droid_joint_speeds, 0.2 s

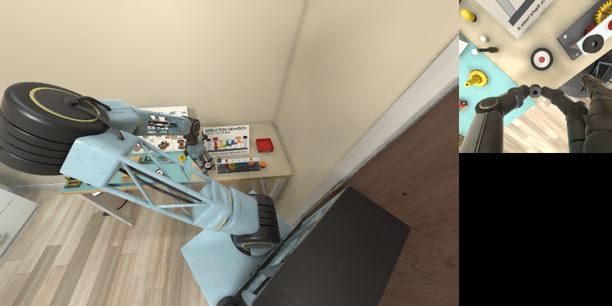R joints -49 46 -68 130 -119 -50 -72, 538 -45 893, -1 0 -100, -98 -20 1, 19, tips 0 -23 175, 30 94 176, 0 19 177, -30 98 175. Torso joints 481. Base. Camera 0 155 1628, 50 -41 -77, -63 -78 0

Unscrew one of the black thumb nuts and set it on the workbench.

[-0.12, 0.31, 0.24, -0.24, 0.28, -0.05, 0.76, 0.97, 0.000, 0.000, 0.000, 0.000, 0.000, 0.000, 0.000, 0.000, 0.000, 0.000, 0.000, 0.000, 0.000, 0.000, 0.000, 0.00]
